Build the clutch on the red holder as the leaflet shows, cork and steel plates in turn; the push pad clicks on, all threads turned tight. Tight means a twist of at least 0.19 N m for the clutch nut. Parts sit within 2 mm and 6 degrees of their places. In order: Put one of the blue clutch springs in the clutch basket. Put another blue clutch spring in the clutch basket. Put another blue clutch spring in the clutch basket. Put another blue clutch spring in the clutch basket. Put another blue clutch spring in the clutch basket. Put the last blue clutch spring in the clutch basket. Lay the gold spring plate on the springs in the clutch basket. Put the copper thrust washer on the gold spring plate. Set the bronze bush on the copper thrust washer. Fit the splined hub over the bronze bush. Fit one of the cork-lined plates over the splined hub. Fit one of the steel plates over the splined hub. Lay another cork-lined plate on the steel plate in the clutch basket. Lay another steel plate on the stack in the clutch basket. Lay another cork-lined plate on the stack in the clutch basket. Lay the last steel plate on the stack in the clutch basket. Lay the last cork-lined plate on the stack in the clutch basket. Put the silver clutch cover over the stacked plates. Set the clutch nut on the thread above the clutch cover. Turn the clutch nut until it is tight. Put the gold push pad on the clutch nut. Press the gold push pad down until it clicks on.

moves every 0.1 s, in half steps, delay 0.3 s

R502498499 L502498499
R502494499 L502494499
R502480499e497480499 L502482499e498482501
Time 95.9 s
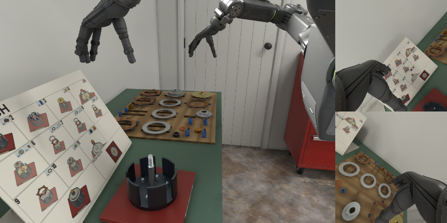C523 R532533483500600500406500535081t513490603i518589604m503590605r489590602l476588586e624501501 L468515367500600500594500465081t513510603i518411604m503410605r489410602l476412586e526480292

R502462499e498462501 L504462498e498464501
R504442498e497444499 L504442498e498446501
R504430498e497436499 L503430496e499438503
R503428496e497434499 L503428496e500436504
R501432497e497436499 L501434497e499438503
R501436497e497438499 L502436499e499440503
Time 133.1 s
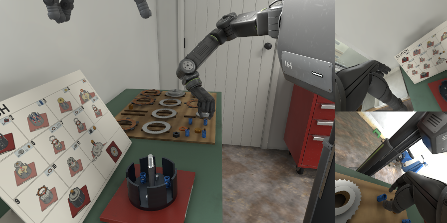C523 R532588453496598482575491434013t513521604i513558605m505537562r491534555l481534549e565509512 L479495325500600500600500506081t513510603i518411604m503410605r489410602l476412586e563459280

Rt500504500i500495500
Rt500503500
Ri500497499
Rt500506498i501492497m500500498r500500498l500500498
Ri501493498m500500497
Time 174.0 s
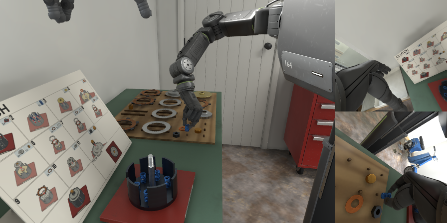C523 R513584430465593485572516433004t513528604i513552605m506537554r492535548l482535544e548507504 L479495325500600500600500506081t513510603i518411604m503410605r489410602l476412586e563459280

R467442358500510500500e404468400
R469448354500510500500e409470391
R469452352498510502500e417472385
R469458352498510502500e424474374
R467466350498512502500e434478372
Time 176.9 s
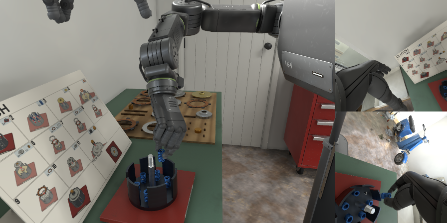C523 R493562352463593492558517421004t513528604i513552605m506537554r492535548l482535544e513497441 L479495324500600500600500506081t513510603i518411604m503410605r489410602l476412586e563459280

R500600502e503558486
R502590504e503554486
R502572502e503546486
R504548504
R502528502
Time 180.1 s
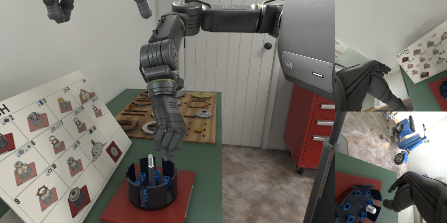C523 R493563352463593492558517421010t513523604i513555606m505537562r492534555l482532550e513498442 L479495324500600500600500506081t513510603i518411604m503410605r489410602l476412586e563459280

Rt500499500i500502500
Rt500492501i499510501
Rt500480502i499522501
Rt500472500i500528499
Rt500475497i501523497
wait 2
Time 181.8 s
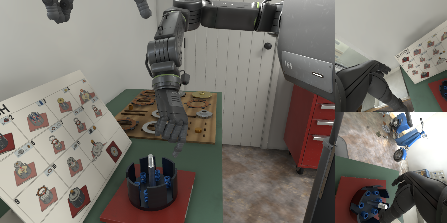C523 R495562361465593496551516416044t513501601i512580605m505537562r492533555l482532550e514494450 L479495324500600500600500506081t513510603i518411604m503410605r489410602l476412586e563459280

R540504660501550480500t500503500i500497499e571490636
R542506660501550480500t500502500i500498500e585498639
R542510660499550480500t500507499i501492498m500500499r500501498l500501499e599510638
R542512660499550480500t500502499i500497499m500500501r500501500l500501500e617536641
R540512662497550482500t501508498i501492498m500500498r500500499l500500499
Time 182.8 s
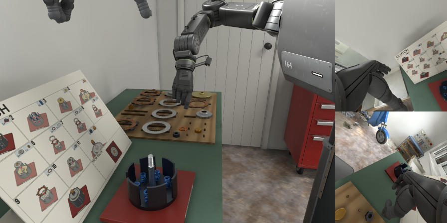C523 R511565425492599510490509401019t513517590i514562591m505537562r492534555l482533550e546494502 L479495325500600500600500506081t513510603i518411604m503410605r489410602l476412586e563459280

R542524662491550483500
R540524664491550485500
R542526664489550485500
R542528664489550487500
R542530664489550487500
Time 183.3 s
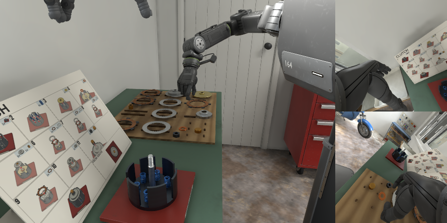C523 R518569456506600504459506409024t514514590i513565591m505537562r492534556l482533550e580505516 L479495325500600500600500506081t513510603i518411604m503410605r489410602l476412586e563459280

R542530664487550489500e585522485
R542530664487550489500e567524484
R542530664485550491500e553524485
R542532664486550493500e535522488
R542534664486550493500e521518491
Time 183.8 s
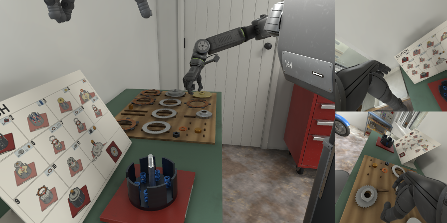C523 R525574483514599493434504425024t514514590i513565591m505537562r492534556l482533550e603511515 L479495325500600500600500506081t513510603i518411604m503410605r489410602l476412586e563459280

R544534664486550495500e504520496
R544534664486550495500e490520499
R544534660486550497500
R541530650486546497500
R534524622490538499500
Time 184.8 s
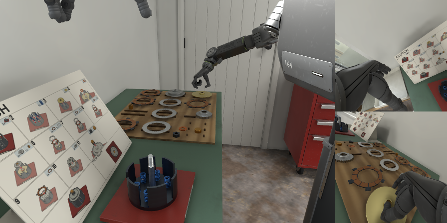C523 R540587541507593464402499478024t514514590i513565591m505537562r492534556l482533550e604519513 L479495325500600500600500506081t513510603i518411604m503410605r489410602l476412586e563459280

hold
R502498500
hold
R502504496
R502512494
R501522490
R501532488502500500500
R501534490e498530492
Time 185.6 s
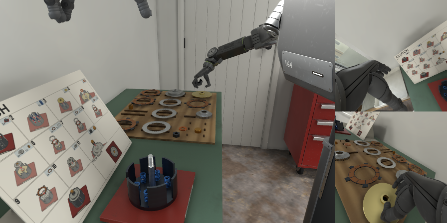C523 R540587544507593464402500481024t514514590i513565591m505537562r492534556l482533550e603520513 L479495325500600500600500506081t513510603i518411604m503410605r489410602l476412586e563459280

R501534492e497542488
R502526496e495542488
R502518496e496530492
Re496516496
hold
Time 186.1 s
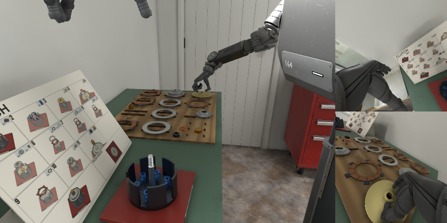C523 R540592542507593465402500481024t514514590i513565591m505537562r492534556l482533550e603524512 L479495325500600500600500506081t513510603i518411604m503410605r489410602l476412586e563459280

R502504498
Rt500502501i500498501
Rt500504501i500496501
hold
Ri501495500
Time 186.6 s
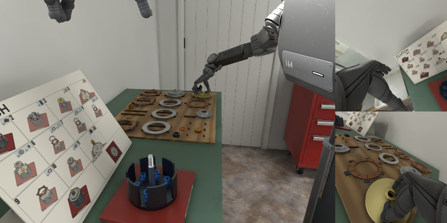C523 R540595542507593465402500481024t514514590i513564591m505537562r492534556l482533550e602528511 L479495325500600500600500506081t513510603i518411604m503410605r489410602l476412586e563459280

Rt500503500i501495500
Ri500495500
Rt499503500i500498500
Rt499503500i499501500
Rt500504500
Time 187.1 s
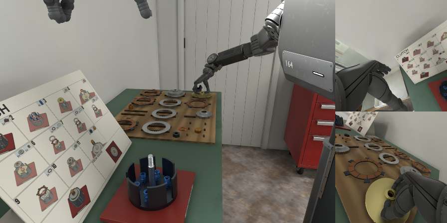C523 R540595542507593465402500481018t515518590i514558591m505537562r492534556l482533550e602528511 L479495325500600500600500506081t513510603i518411604m503410605r489410602l476412586e563459280

Rt500504501i500501501
Rt500504501
hold
Rt499501500i500498500
Rt499505498i501493498m500500498r500500498l501500498
Rt500510495i502488495m500500497
Rt500512495i502487495r500500497
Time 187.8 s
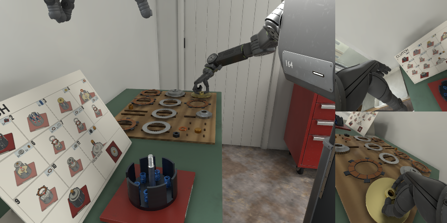C523 R540595542507593465402500481013t515523591i514559591m505537562r492534556l482533550e602528511 L479495325500600500600500506081t513510603i518411604m503410605r489410602l476412586e563459280

Rt500513495i502487495m500500497l500500498
Rr500500498
Rm500500497r500500498l500500498
Rr500500498l501501498
hold
Rm500500498r500500498l500500498
hold
R504500498
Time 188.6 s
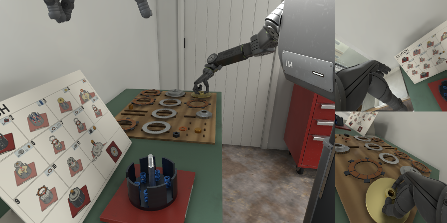C523 R540595542507593465402500481011t515523590i514558591m505537556r492534551l482534546e602528511 L479495325500600500600500506081t513510603i518411604m503410605r489410602l476412586e563459280

R504496498m500501498r500501498l500501499
R504486498
R502466498
R500442494500498500500t501508496i502491496r499501499l500501499
R494426472500494500500t501510496i502489495
R487420447500490500500t501506497i501493497m500500499
R476432409500484500500t501507497i501492497r500501500
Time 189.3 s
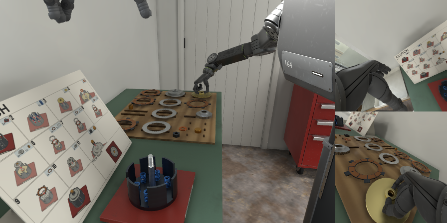C523 R540594542507593465402500481012t514523591i514557592m505538553r492535548l482535543e603527511 L479495325500600500600500506081t513510603i518411604m503410605r489410602l476412586e563459280

R466446378500478500500t501509496i502491496
R461462354498474500500t501510496i502490495
R456468342498472500500t501512495i502489494
R454470339498470502500t501513494i502487494e500492502
R456472336498470502500e486490507
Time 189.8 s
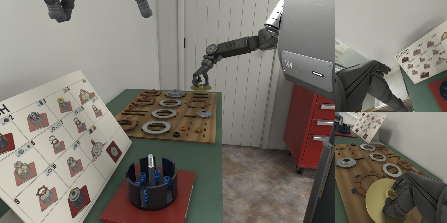C523 R537581531510594466403501474012t515523591i514557592m505538552r491536547l482535543e611522511 L479495325500600500600500506081t513510603i518411604m503410605r489410602l476412586e563459280

R456474336498470502500e471488512
R456474336498470500500
R456474336498472500500e431456524
R456474336498472500500e410432528
R456476334498470500500
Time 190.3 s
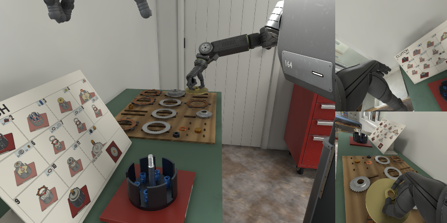C523 R529577504516594468410501457012t515523591i514557592m505538552r491536547l482535543e611519511 L479495325500600500600500506081t513510603i518411604m503410605r489410602l476412586e563459280

R455480332498470500500
R455480332498470500500
R456482334498470502500
R456480334498470502500
R456482334498470502500
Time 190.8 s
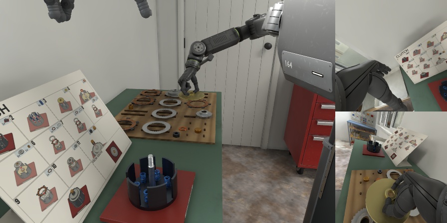C523 R519572470523593472421501439012t515523591i514557592m505538552r491536547l482535543e594509516 L479495325500600500600500506081t513510603i518411604m503410605r489410602l476412586e563459280

R454482335498472500500
R454484335498472500500
R454486335500472502500
R454488335500472502500
R454488335500470502500
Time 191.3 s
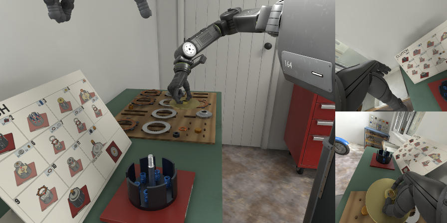C523 R510569439528593477435501424012t515523591i514557592m505538552r491536547l482535543e565502512 L479495325500600500600500506081t513510603i518411604m503410605r489410602l476412586e563459280

R454490335498470502500e366498374
R454490335498470502500
R454492335498472502500
R454492335500472502500
R454494335500472502500e422528343
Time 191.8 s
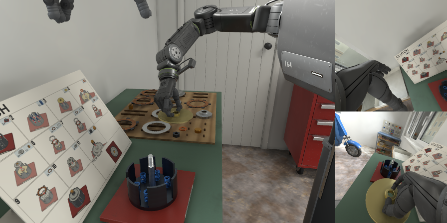C523 R502568411532593483449501414012t515523591i514557592m505538552r491536547l482535543e535500494 L479495325500600500600500506081t513510603i518411604m503410605r489410602l476412586e563459280

R454496339500472502500e436532334
R456496348498474502500e452532335
R466496376498478502500
R476494409498484502500
R487496447
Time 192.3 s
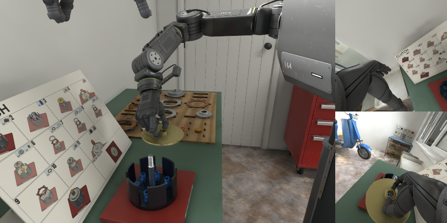C523 R492567376535593490469501405012t515523591i514557592m505538552r491536547l482535543e517504465 L479495324500600500600500506081t513510603i518411604m503410605r489410602l476412586e563459280

hold
hold
hold
R500496502
Rt502513495
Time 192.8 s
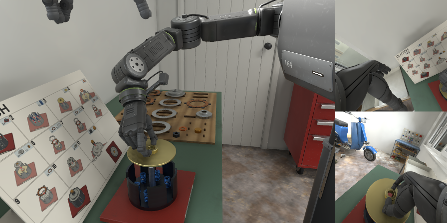C523 R487567358536593493480501402012t515523591i514557592m505538552r491536547l482535543e513508446 L479495324500600500600500506081t513510603i518411604m503410605r489410602l476412586e563459280

hold
hold
R500500504
R498504506498500498500
R498518506
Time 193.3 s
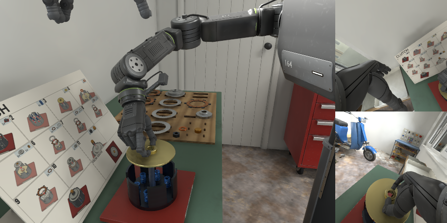C523 R487567358536593493480500402012t515523591i514557592m505538552r491536547l482535543e513508445 L479495324500600500600500506081t513510603i518411604m503410605r489410602l476412586e563459280

R498532506
R500546506
R500552504
R502556504
R502558502
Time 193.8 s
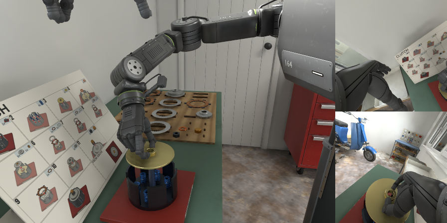C523 R486569359536593492480500402012t515523591i514557592m505538552r491536547l482535543e513511445 L479495324500600500600500506081t513510603i518411604m503410605r489410602l476412586e563459280

R502558502e507538484
R502554502e507536484
R502542502e505526486
R502526502e503518488
R502512502e501510490
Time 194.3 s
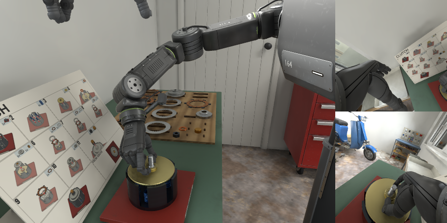C523 R486580359537593492480500402012t516523591i514557592m505538552r491536547l482535543e515518443 L479495324500600500600500506081t513510603i518411604m503410605r489410602l476412586e563459280

Re502504496
hold
hold
hold
R502500502500500498500t500507497i501494497
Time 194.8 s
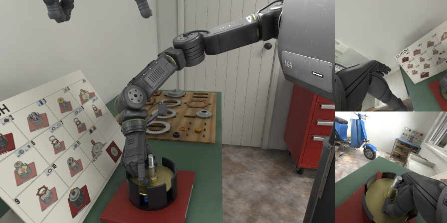C523 R486586359536593492480500402012t516523591i514557592m505538552r491536547l482535542e515522441 L479495324500600500600500506081t513510603i518411604m503410605r489410602l476412586e563459280

Rt499500500i500499500
Rt500499500i500501500
Rt500498500i500502500
Rt500498500i500502500
Rt500497500i500503500
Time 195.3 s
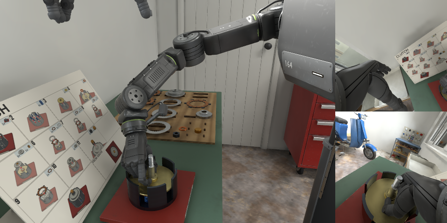C523 R486586359536593492480500402012t516523591i514557592m505538552r491536547l482535542e515522441 L479495324500600500600500506081t513510603i518411604m503410605r489410602l476412586e563459280

Rt499495500i499505500m500499504r500498502l500498502
Rm500498506r500498503l500498505
Rt499497499m500498506r500499505
R500500502m500500505r500499504l500499505
Rm500501504r500500502l500500507
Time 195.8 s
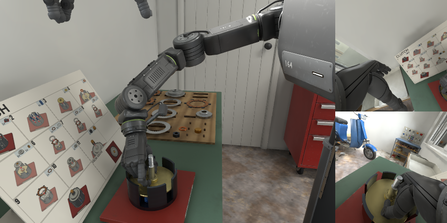C523 R486586359536593492480500402019t515517591i514562592m505537554r492535548l482534543e515522441 L479495324500600500600500506081t513510603i518411604m503410605r489410602l476412586e563459280

Rm500501503r500500502l500500507
Rr500500502
Rm500500501
Rr500500501l499501503
Rl499501502
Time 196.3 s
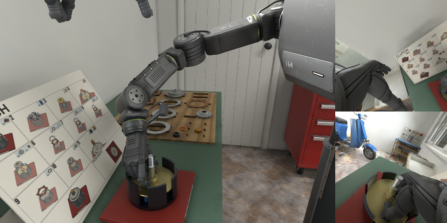C523 R487586359536593492479499402022t514516590i513564592m505537562r492534554l483532551e515522442 L480495324500600500600500506081t513510603i518411604m503410605r489410602l476412586e563459280

Rl499501501
R498492502
R498478502l498501500
R498448500
R500412500e489446513
R505386510500498500500l500500499e490430529
R510380527500494502500l501500498e490426539
R518400557500486504500t498495500i499504499e500440560
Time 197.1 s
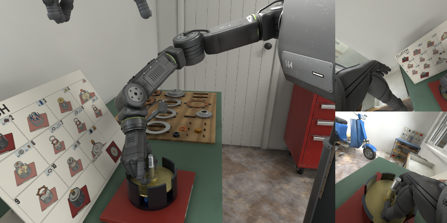C523 R486585359536593492479499402022t514516590i513564592m505537562r492534556l482533552e515520442 L479495324500600500600500506081t513510603i518411604m503410605r489410602l476412586e563459280

R526434591500476506500e507460578
R532464620500468508500t500496500i500503500e518480597
R537490640501462510500t500499500i500501500e527494607
R539506650501458512500e533502606
R542518654501458512500e541508606
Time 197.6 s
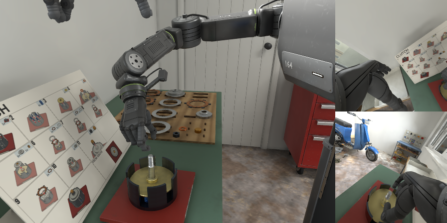C523 R488564365535594494485499401027t513512590i513567591m505537562r492534555l482533551e514508452 L479495324500600500600500506081t513510603i518411604m503410605r489410602l476412586e563459280

R542530654501458512500e546514601
R542538652499458512500e552518597
R541550650499458510500e554520587
R541556648499460510500e555524579
R541564646499460510500e557522573
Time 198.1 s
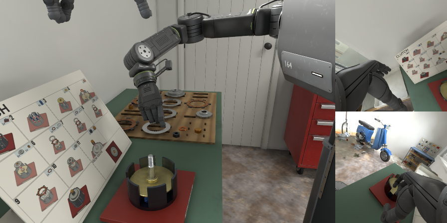C523 R494565393527596502510499401028t513511590i513568591m505537562r492534555l482533551e520507473 L479495324500600500600500506081t513510603i518411604m503410605r489410602l476412586e563459280

R541568644497462510500e556520567
R539572638497462510500
R536572632497464510500
R533564614497468508500
R526550591498476506500
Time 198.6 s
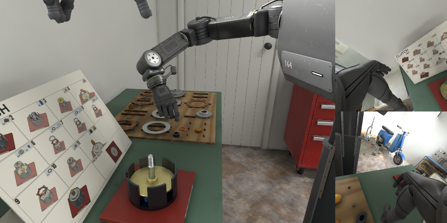C523 R500574419519598506534499406028t513511590i513568591m505537562r492534555l482533551e532511489 L479495325500600500600500506081t513510603i518411604m503410605r489410602l476412586e563459280

R518532559498484504500
R510518531
hold
R504502504
hold
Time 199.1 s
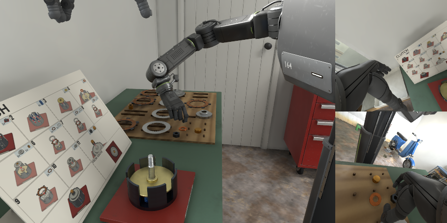C523 R506587442512599506553499415028t513511590i513568591m505537562r492534555l482533551e540514497 L479495325500600500600500506081t513510603i518411604m503410605r489410602l476412586e563459280

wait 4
R502498498
R502498496
hold
hold
hold
